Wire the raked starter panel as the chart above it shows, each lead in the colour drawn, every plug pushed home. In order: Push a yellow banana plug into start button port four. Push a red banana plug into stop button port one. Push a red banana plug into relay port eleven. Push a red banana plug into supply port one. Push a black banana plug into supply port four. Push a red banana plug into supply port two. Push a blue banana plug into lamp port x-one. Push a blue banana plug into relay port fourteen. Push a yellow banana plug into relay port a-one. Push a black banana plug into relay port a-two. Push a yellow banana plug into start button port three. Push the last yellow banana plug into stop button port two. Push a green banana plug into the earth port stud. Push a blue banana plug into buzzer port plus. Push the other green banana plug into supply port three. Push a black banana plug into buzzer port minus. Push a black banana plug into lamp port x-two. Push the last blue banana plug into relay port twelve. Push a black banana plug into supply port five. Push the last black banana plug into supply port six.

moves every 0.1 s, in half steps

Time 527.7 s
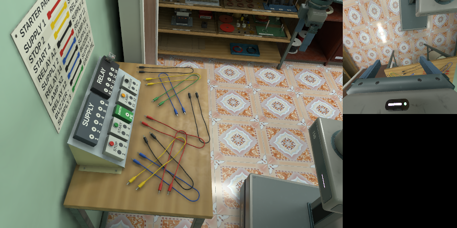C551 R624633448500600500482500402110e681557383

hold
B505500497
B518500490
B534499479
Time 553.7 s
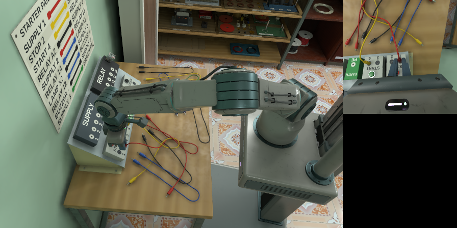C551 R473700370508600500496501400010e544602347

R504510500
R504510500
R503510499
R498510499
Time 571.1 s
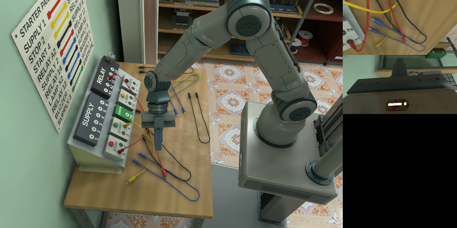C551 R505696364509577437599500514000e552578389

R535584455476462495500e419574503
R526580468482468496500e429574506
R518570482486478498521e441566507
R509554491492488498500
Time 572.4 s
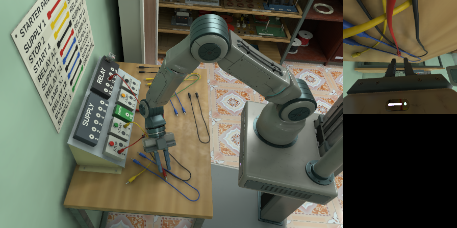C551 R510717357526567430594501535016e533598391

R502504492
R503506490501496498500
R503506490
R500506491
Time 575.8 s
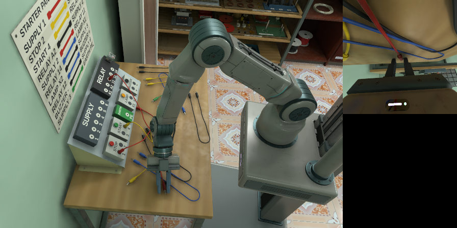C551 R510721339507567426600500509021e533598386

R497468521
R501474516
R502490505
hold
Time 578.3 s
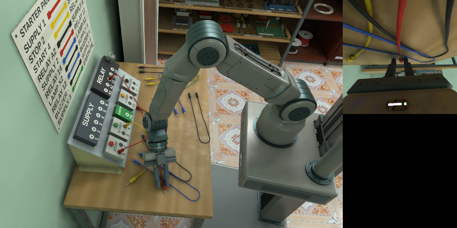C551 R509722345517566427597500523021e531601389

hold
R504500502
R506500501
hold
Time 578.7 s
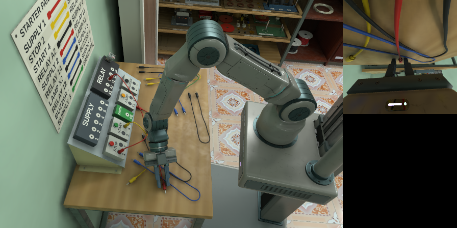C551 R509722345517566427597500523021e531600389

R502500501
R500500500500500500479
hold
R500500500
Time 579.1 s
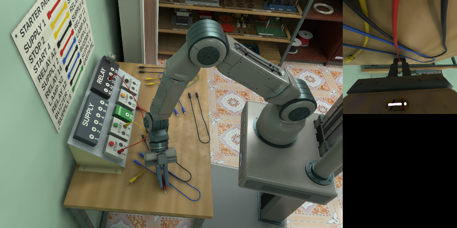C551 R510722345517566427597500523010e531600389

hold
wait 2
R494474504501502498500
R488444507503504499500
R480420510508512502500
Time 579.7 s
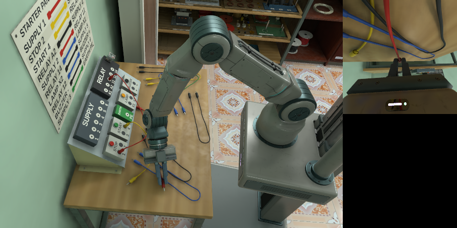C551 R508716346516567428598500522010e534596389

R472408513514522502500
R464402516523532502500e586412473
R460402519528540502500e596416466
R454408522531546499500
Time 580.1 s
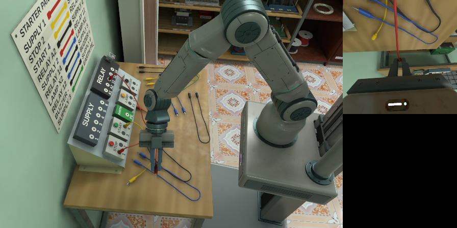C551 R501696349500578438600500499010e552578384

R447412528530550497500
R441422531532554493500
R437432534531554491500
R434448535528556487500
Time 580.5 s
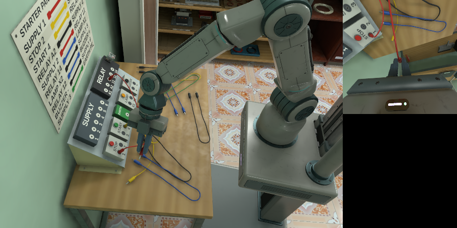C551 R489679355484591461592500462010e566569377

R434462537527556484500
R431476538524558483500e472532438
R434488537522558482500
R434496535518558480500
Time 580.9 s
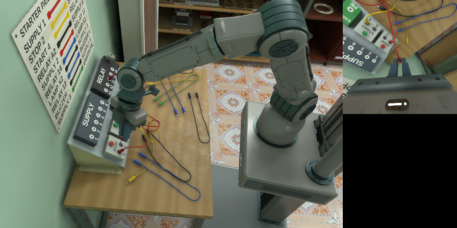C551 R476673363484597483572500431010e561575365

R437500534515560478500
R440502533511560481500
R443502531509560482500
R450502525503562484500
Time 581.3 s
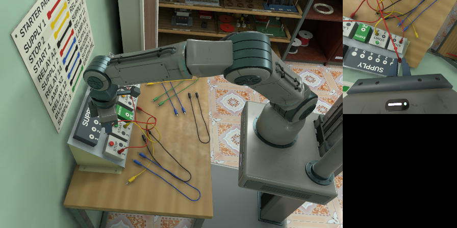C551 R461673370497600500530500405010e547590359

R455508520502560486500
R459526516500546491500
R467546509500528496500
R476548504498514499500e471544500
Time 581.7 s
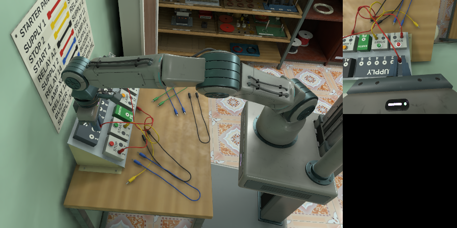C551 R452679374506600500496500400010e535603362

R486538502e484530497
R494520499e494514499
Re497504501
hold
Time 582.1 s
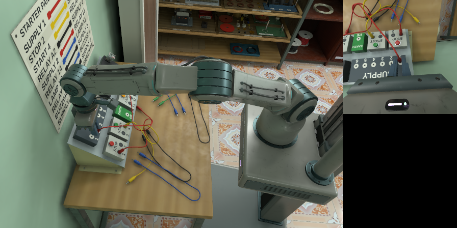C551 R450684374505600499494500400010e533607361

hold
hold
R499500502
R497504501
R496508500
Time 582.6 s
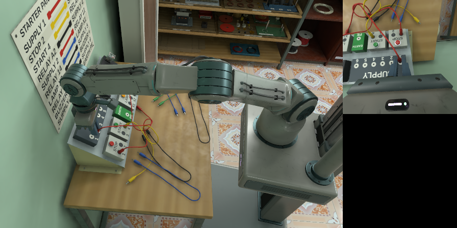C551 R450684374505600499494500400010e533608362

R496510500
R493508501
R493508501
R493510501
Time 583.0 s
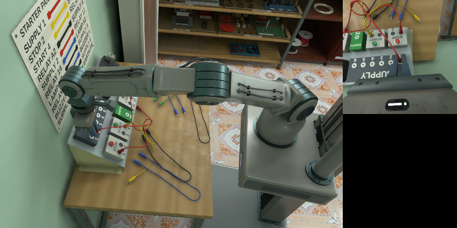C551 R449686374505600499494500400010e531610362

R493510501
R491510500
R491510500502500501500
R491510500
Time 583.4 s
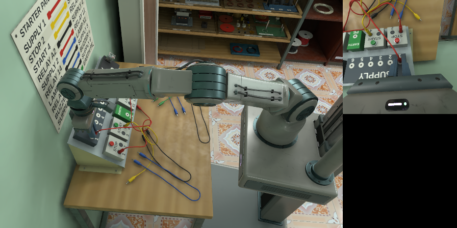C551 R448688374506600499494500400010e530612363

R490512502
R497500501500500500500
hold
hold
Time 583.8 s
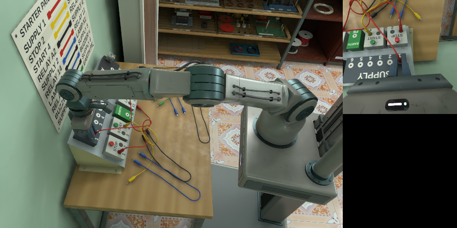C551 R447688374506600500494500400010e529612363

hold
hold
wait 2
R497500501499500502500
R495504502
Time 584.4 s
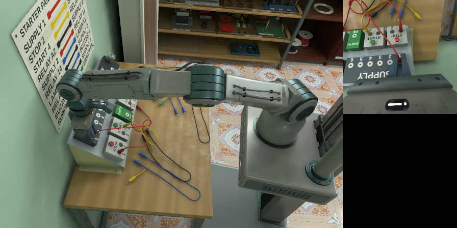C551 R447688374506600499494500400010e529612363

R492508503
R488512501
R488514503
R486516502
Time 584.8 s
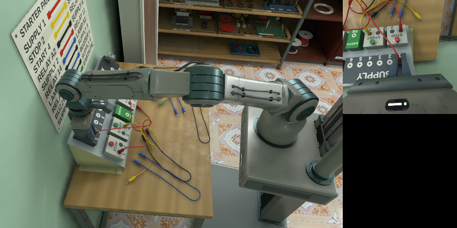C551 R447689374507600499494500400010e528614364

R484520501
hold
hold
R486518502
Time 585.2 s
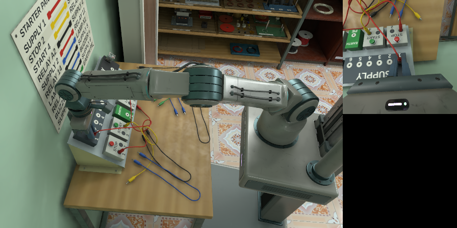C551 R447689374507600499495500400010e528615365

hold
hold
hold
R493508501
R499498502501500503511
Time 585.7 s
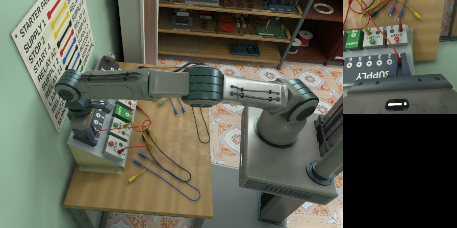C551 R447689374507600499494499400010e528614364

R502496501
hold
hold
R500496500
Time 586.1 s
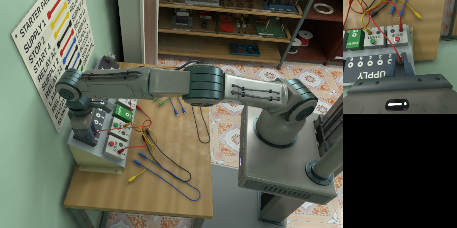C551 R447689374506600499494500400021e529613364

R503474499
R507446499
R521424499501506503500
R539420503500514504500
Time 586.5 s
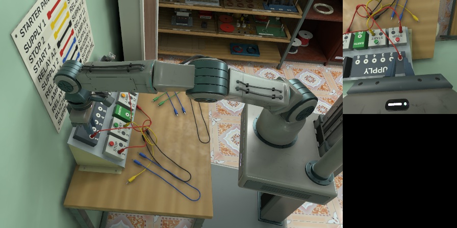C551 R449679374505600500493500400021e532607364

R566444505502524510500e573416464
R590476506502532514500e595408450
R604496505503534517500
R607500509505532518479
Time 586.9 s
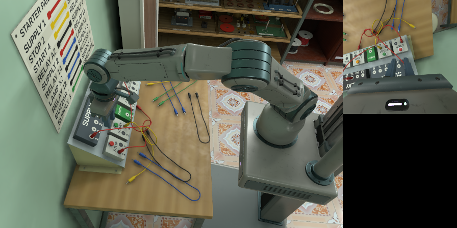C551 R466671375495600501472499404021e551588355

R604508510509528518500
R602516509509526518500
R598530509511526519500e594462474
R591544508511526519500e580480467
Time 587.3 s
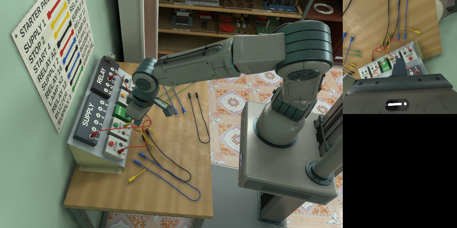C551 R488674377482598509453500412000e573575351

R583560507511524519500
R574572507512522517500
R565580509515520516500
R554586508515520516500
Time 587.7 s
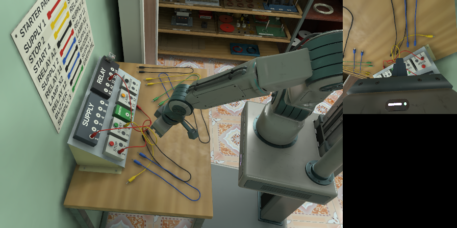C551 R504689379471593522439500421000e583576343

R546592506513518515500
R539594507514516513500
R526586506511512510500
R516574503505508507524
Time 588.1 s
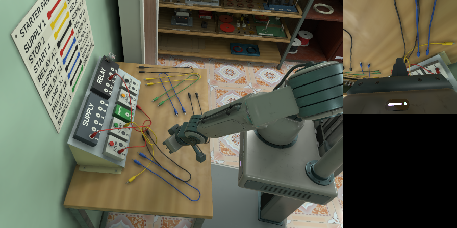C551 R513709380465587535430501429000e576586334

R507558503503504504500
R504542502502502501500
R502522496
hold
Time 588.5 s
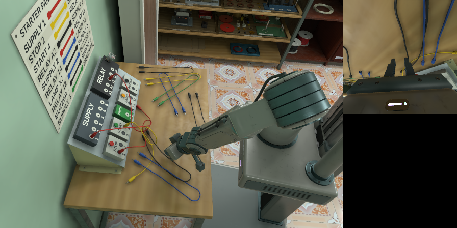C551 R514718381465586537428501430024e568591333

hold
hold
hold
R499500497500498500500
R498502495500496500500
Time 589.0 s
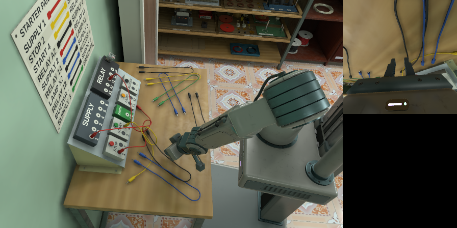C551 R514718380465586536429500430024e568590334

R498502490500492500500
R497502488500492500500
R496504489498492499500
R496504489498492499500
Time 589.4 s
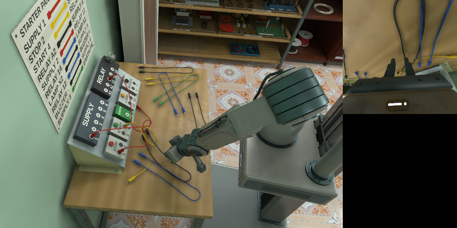C551 R513719378463586534433500426024e567589335

R496502489500492500500
R497502488500492500500
R498504486498492499500
R498504490498492499500
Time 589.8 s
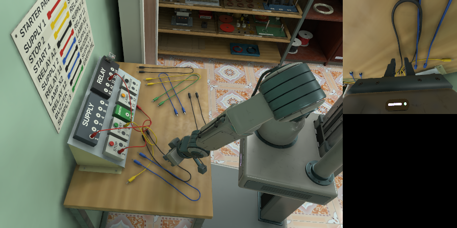C551 R512720375461587531437500422024e566589337

R498506495
R499510497
R500512500
R500510500
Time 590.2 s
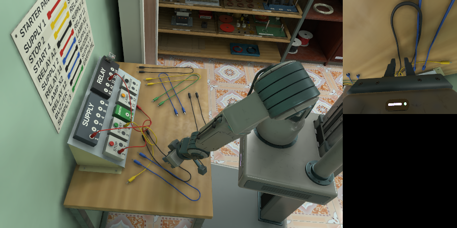C551 R512722374461587530439500421024e564589338

R500510500
R500512500
R500512500
R500500500
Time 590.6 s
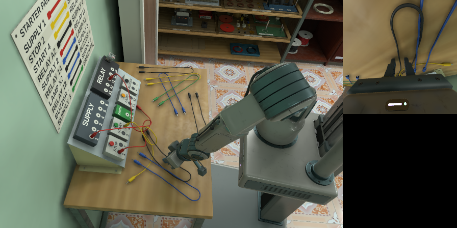C551 R512723374460587530439500421024e563591338

hold
hold
hold
hold
hold
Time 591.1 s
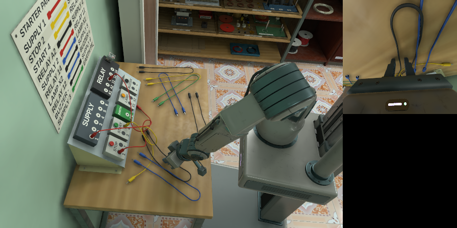C551 R512723374461587530439500421024e563590338

R500500500500500500476
hold
hold
hold
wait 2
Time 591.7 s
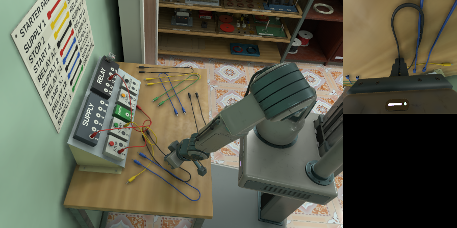C551 R512723374461587530439500421002e563590338

R519486493500498500500
R540472486499494502500
R564470486501488503500
R574480489502484501500
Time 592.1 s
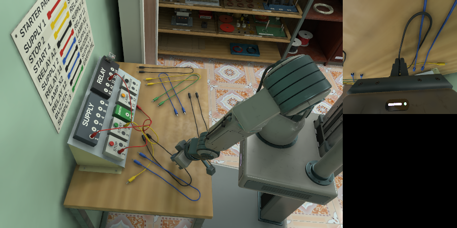C551 R520719372458586528443499418002e569585339

R553492492501488498500
R520498496
hold
hold
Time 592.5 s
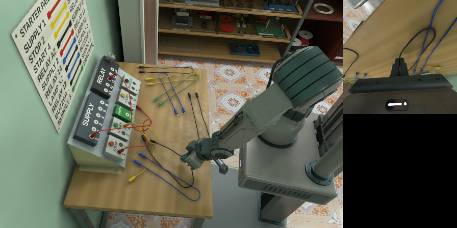C551 R527718371457587526447500415002e572582340

hold
R520506490487500481500
R543514476476500462500
R556520471471502455500
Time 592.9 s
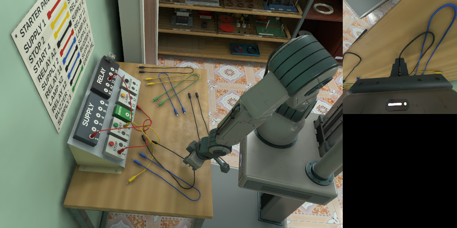C551 R531719369469593519447500415002e570579348

R561524465472502456500
R550520471478500467500
R535514479484500479500
R519508489
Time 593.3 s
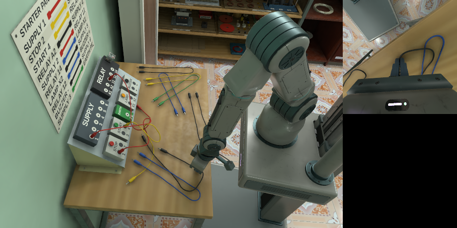C551 R542723363493600504446500416002e560578362

R504502495497500496519
R501500498
hold
hold
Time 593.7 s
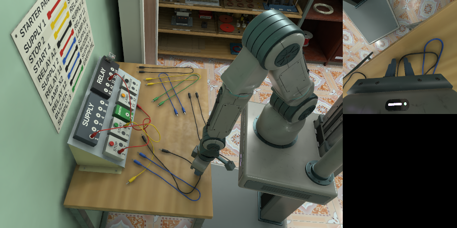C551 R542723362495600503447499416021e560578363

R496498503
R485484508501500503500
R470470517505500507500
R450470531512500517500
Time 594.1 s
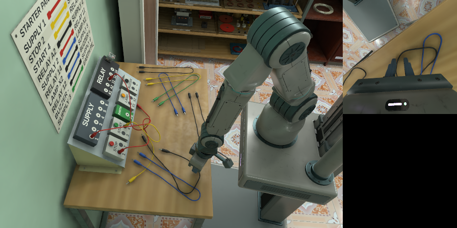C551 R540721363493600503447499416021e563576362

R432478545517500528500
R430490549524500538500
R436496545528500542500
R442498537531500546500
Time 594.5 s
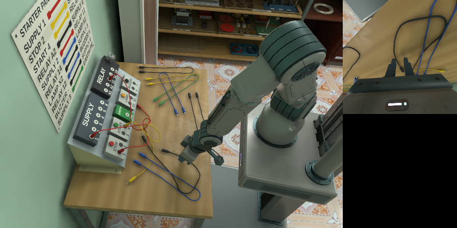C551 R525717373468593519447499415021e567579351

R449498533529502545500
R458496528528500540500
R466496524523500535500
R473498518517500528500
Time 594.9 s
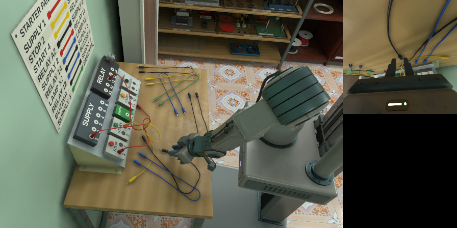C551 R515717379443574536446500416021e568591333

R482498514513500519500
R490498506
hold
hold
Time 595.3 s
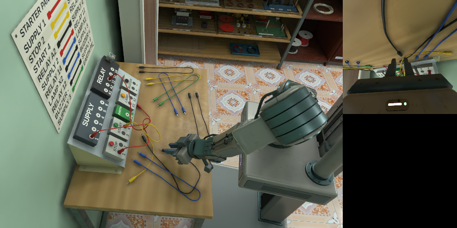C551 R513717381437567540446500416021e568596328

hold
R500502500500498500500
R497504501500494500500
R495508502500488500500
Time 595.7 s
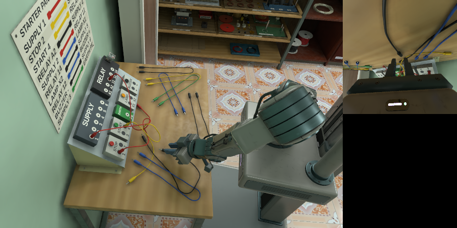C551 R512717381436567538448500415021e567596329

R494508504500486500500
R494508504500486500500
R496510500500490500500
R498512499
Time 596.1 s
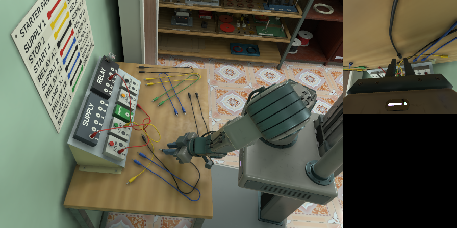C551 R511719382433567532456500410021e562598331

R500512500
R500512500
R500512500
R500510500
